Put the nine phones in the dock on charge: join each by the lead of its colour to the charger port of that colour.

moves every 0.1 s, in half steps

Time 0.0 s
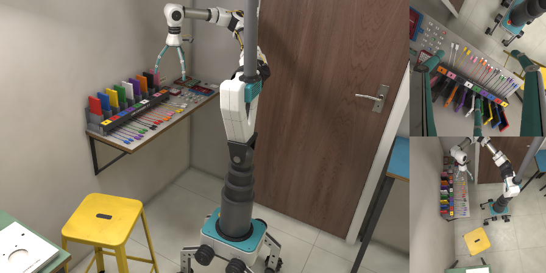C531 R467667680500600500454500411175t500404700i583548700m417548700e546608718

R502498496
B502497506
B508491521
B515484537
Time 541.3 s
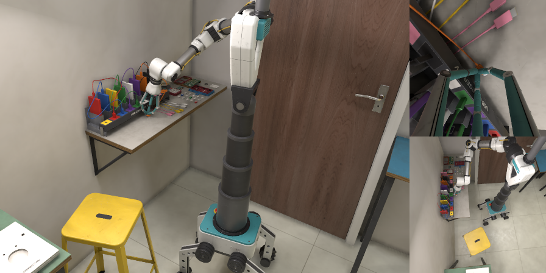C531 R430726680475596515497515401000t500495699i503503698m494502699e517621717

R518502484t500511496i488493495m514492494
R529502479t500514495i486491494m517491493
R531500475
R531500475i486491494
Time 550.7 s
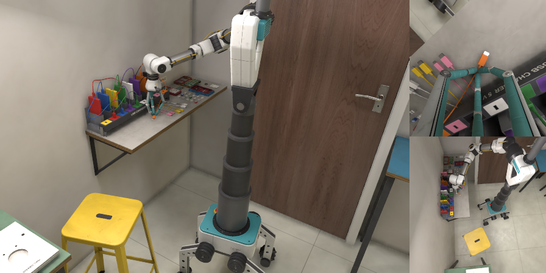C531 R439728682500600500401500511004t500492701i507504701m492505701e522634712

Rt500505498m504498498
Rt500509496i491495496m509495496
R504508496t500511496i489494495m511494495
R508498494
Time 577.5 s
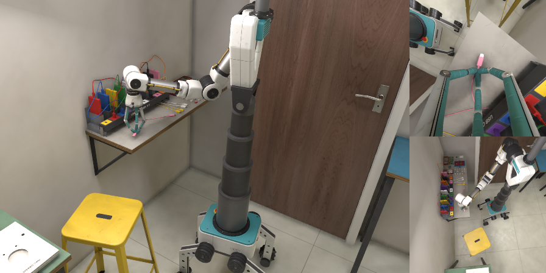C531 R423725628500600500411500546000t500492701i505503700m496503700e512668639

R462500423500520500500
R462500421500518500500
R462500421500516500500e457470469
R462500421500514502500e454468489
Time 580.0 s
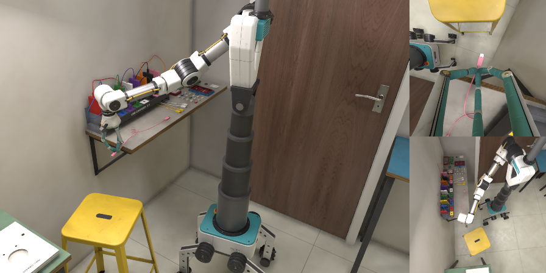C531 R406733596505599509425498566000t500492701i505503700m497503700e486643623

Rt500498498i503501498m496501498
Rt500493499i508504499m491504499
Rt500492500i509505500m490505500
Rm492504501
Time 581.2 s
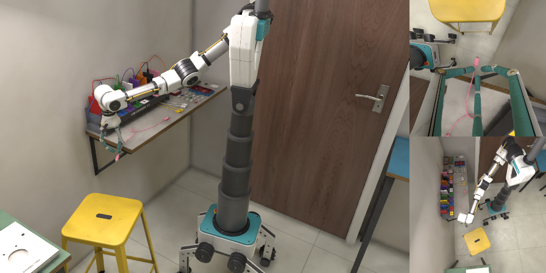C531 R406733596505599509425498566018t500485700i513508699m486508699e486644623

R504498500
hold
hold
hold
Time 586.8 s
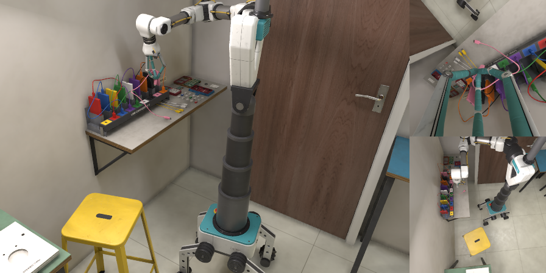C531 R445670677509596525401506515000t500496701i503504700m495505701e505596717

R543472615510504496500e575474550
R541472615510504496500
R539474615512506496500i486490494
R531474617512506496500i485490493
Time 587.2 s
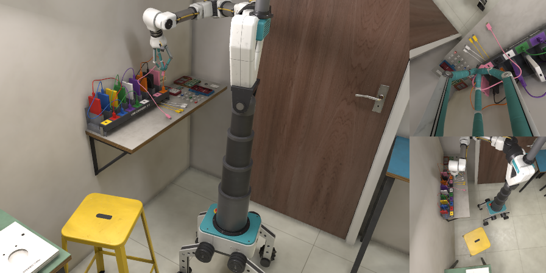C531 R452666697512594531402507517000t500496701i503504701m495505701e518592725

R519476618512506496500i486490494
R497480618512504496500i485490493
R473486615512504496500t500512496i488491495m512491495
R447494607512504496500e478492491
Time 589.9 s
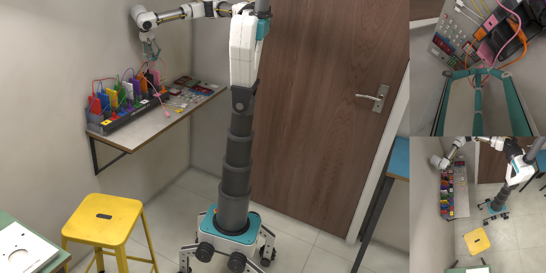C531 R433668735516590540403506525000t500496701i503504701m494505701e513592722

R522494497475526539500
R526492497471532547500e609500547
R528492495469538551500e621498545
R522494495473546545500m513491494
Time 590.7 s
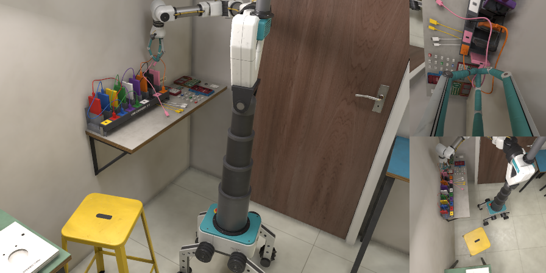C531 R437669734494598518432483571000t500496701i503504701m495505701e532593730

R486510496505544476500
R494514498504530482500m512491494
R500518498504518490500t500513495i487491494m514491494
R502516500t500514495i486490494m515490493
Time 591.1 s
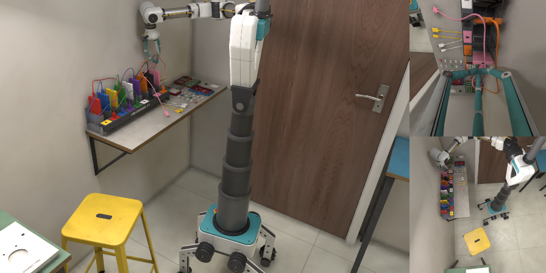C531 R436672734509598519447488584000t500496701i503504701m494505701e521595726

Rt500514494i485490493
Rt500512495i488491494m512491494
R502498496500500500500
hold
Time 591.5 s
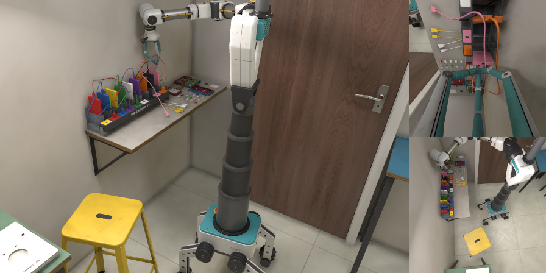C531 R436673734510598520448488584000t500496701i503504701m494505701e521595726

hold
hold
R502500496502494496500
R502502494506490494500
R500504494506490494500
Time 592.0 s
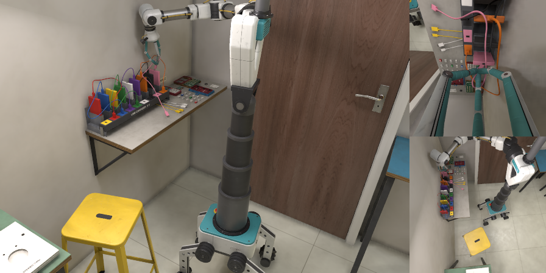C531 R436673734510597520446488584000t500496701i503504701m494505701e520595725

R500504494t500512496i489492495
R502506496t500511496m512492495
R502506498500500500500
R502502502494500508500m511492495
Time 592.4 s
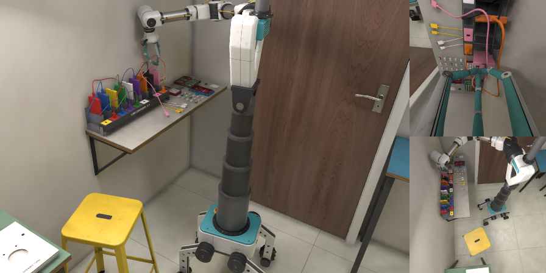C531 R436675734512597523443488581000t500496701i503504701m494505701e519596725

R498498508488500516500i490492495
R498496512482498520500t500512495i488492494m513491494
R498496514479498524500
R498496514479498524500t500513495i487491494m514490493e550498519
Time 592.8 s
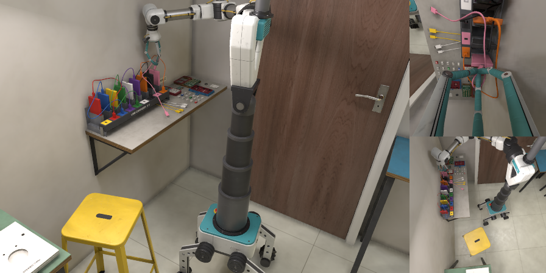C531 R435675735504599516444489582000t500496701i503504700m495505701e525596728

R496496514479498524500t500514495i485490494m515490493e546498517
R492498512486490516500t500516494i484489492m517489492e530494511
R488500510492484510500i483488491m518488491e510498504
R492500504t500518493i481487491m519487491e502504500
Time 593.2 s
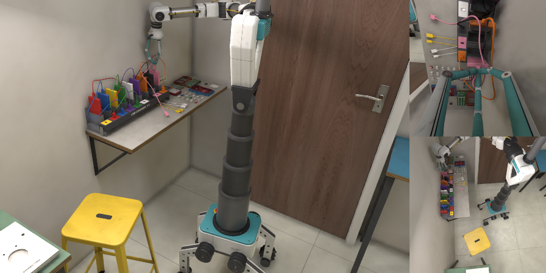C531 R433674737491599505441491580000t500496701i503504700m495504701e531595730

R500500496498500502500e502506500
R510502486500518500500e510502502
R518502482500528500500
R514502486
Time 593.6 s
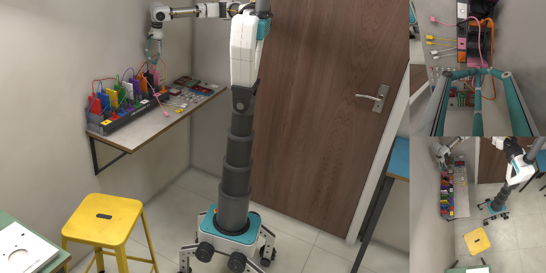C531 R434674736491599506446491583000t500496701i503504700m495504701e532595730

R504502494500506500500
R496502500500494500500t500517493
R494500502500488500500
R496500502
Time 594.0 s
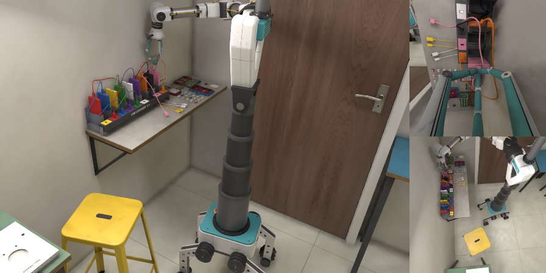C531 R434674736491599506446491584000t500496701i503504700m495504701e532595730

hold
hold
hold
R496506496
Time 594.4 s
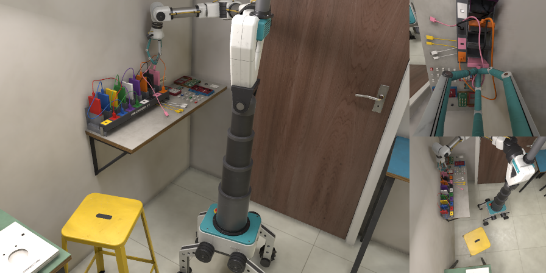C531 R434674736491599505445491583000t500496701i503504700m495504701e532595730

R492510496
R492514496
R494516496m519488491
R498520496
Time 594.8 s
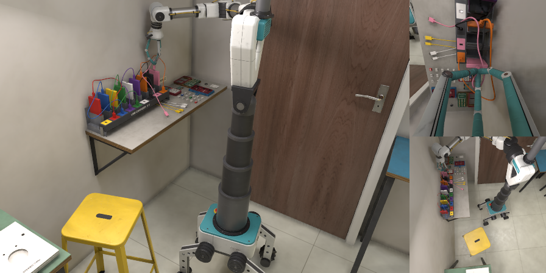C531 R433674736491599506445490583000t500496701i503503700m495504700e531596730

R500524498
R500528498
R500530498
Ri482488492
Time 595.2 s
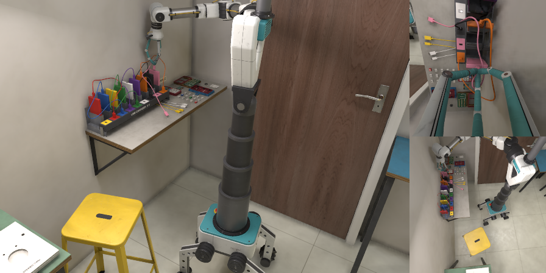C531 R433675736490599506445490583000t500496701i502503699m494503700e531596730

hold
hold
hold
R496526500
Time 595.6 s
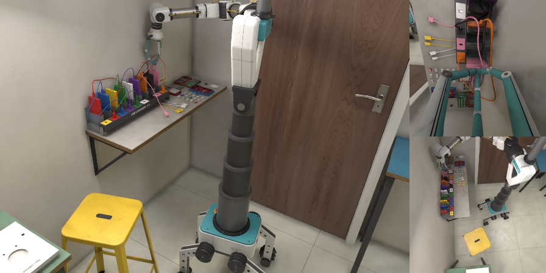C531 R433675736490599506445490583000t500495701i502502699m494503700e531596729

R492524500
R492526500
R492528498
R496532498
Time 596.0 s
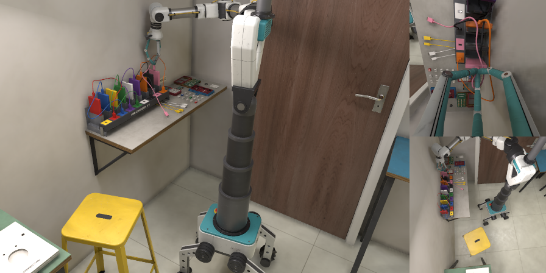C531 R432676736491599506445490583000t500496701i502503699m494503700e530596729

R498526498
hold
hold
hold
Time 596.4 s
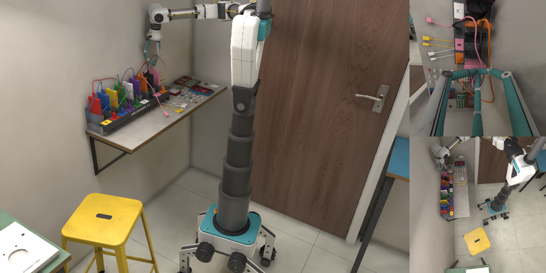C531 R431676737490599506445490583000t500496701i502503699m494503700e530597729

R506516496
R510508496i483489492m519489492
R514498496t500510495i490492495m513493494
R514492496t500498498i502499499m501500498
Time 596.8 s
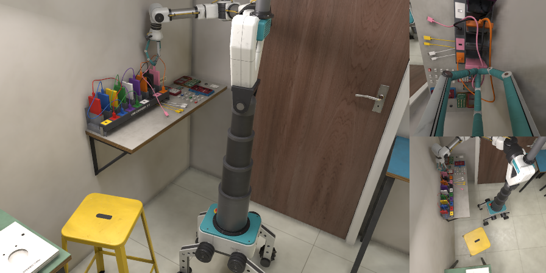C531 R433676737491599506445490583000t500496700i503503699m494504700e531596729

R512490496t500489499i511504500m493504499
Rt500488500i512505501m491505500
Rt500489500i512506501m491504500
Rt500496500i510505501m492503501
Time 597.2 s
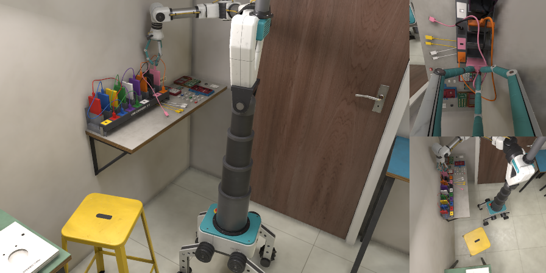C531 R434675737491599505445491583016t500483699i511507699m489508699e532596730

Rt500501500m492502501
R502496496t500502500i507502501
hold
Ri507501502m493500502
R504488500
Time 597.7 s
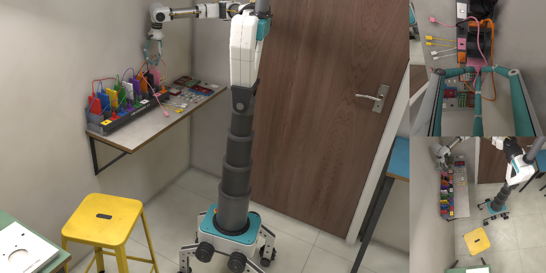C531 R434675736491599505445491583020t500484699i513509698m487509699e532596730

R510472504m493500502
R516454508500498500500t500503500i499498501m501498501
R520440508i497497500m503498500
R524426499502494502500t500499500i500499500m501499499
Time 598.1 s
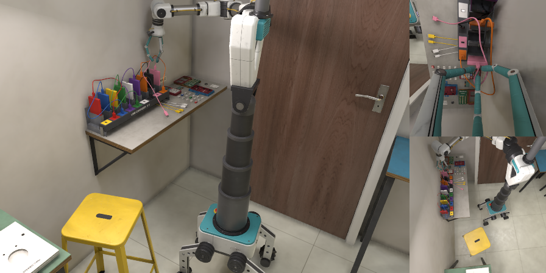C531 R435669738491599505444491582018t500486699i514508700m487507700e534594731

R530414485504486504500t500504499i494497498m507496498
R541414463508476504500t500501500i498499500m501499500e548470513
R555424439510462504500t500504499i495498499m505497499e562468515
R564446415512450502500t500507498i491495497m509495497
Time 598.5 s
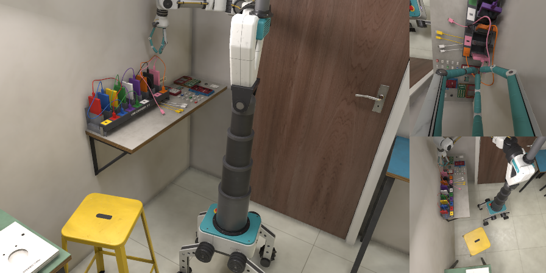C531 R440657735488599507437487577011t500488699i511506699m491505699e542589733

R570478402512442500500t500499501i501501501m498501501
R571498394514438498500
R571512392514436496500i505503502m494504502
R571518390514434496500
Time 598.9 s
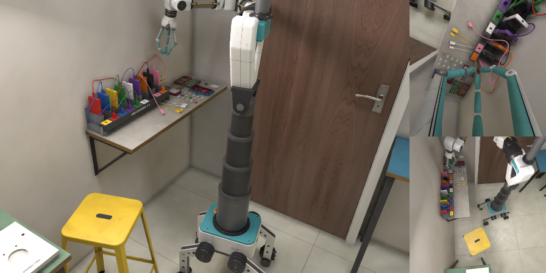C531 R452654717484598511413481546012t500487700i511506700m489506700e551588734

R571522390512434496500
R567530392510432494500
R560540395508432490500
R548556401506432486500
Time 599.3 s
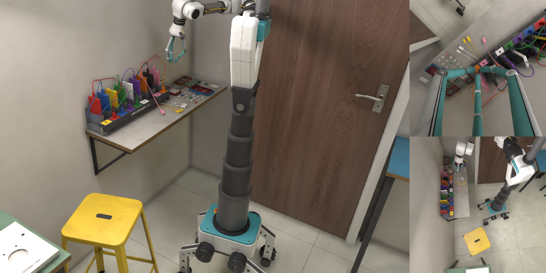C531 R462658701482598512403481513013t500487700i511506700m489507700e556590735

R534574411504432482500
R518592422504436484500e462528493
R506604436506440490500
R493612448510446500500
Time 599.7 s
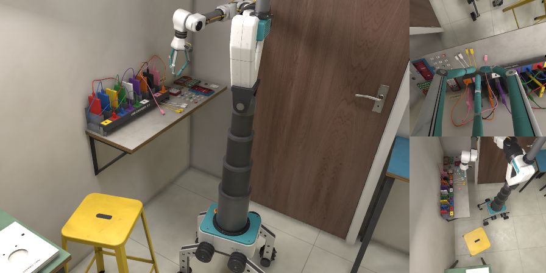C531 R467673686487599509405491470013t500487700i511506700m489507700e549595734

R489618458514450508500
R485616466514456510500
R481610472512460508500
R481594476508466504500
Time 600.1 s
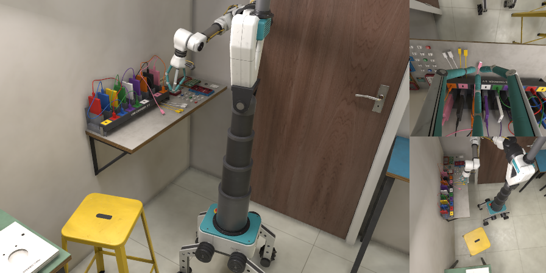C531 R465691680482598512416491447013t500487700i511506700m489507700e544605731

R484574482506472500500e478530487
R490548486504482500500e486514494
R496526492502490500500e496506498
hold
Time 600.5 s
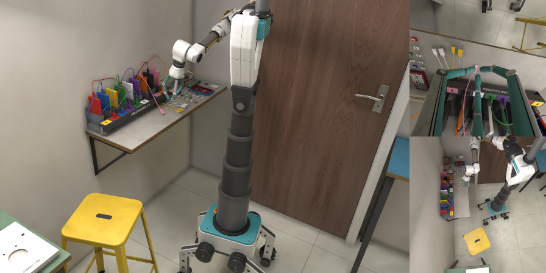C531 R462703678480597512425492434013t500487700i511506700m489507700e540609729

hold
hold
hold
hold
R486492504510500502500
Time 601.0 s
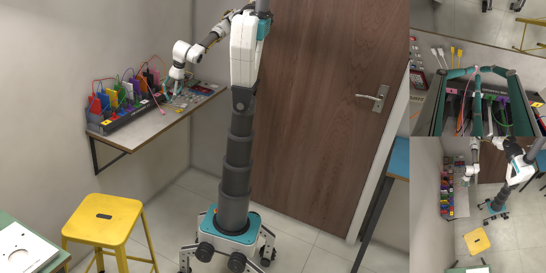C531 R462704678479597512425492434013t500487700i511506700m489507700e540609729

R468490513520502506500
R445498525528502511500
R433512532532502513500
R439540535524502509500
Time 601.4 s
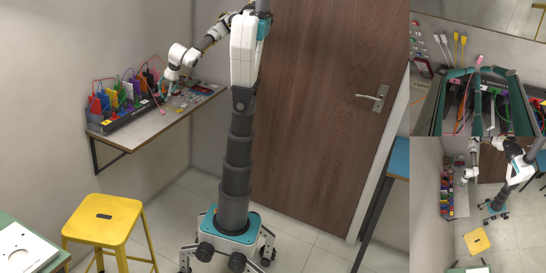C531 R453704684475593527425498434013t500487700i511506700m489507700e534612727

R451564531
R467568525e484522486
R480558520502500502500
R490534512
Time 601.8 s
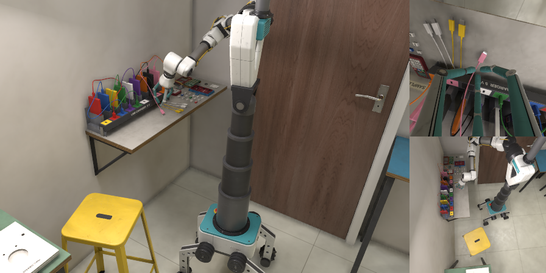C531 R447715689474592530424500434013t500487700i511506700m489507700e529617724

hold
hold
hold
hold
R498510500
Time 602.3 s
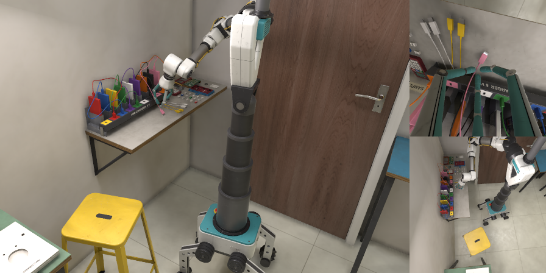C531 R446716689473591530425500434013t500487700i511506700m489507700e529617723

R496520504
R494526506
R494524508
R494520506
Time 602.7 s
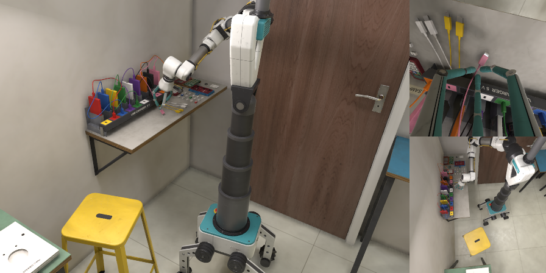C531 R445720690474591530425500434013t500487700i511506700m489507700e529619722

R494518504
R496512502
hold
hold
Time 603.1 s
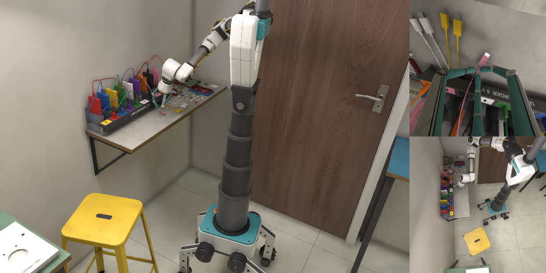C531 R444723691473591530425500434013t500487700i511506700m489507700e528620722

R502498498t500504500i497499500m503498500
Rt500506500i496497500m505497500
Rt500506500i496497500
Rt500506500i496497500m505497500
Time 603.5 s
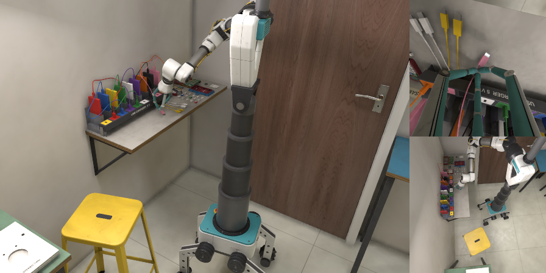C531 R445723691473591530425500434003t500493700i508504700m493504700e528620722

R502496498t500505500i495498500m505497500
R504488496t500506500i495498500m505497500
R508478494t500507499i495497499m506496499
R510470492i494496499m507496499
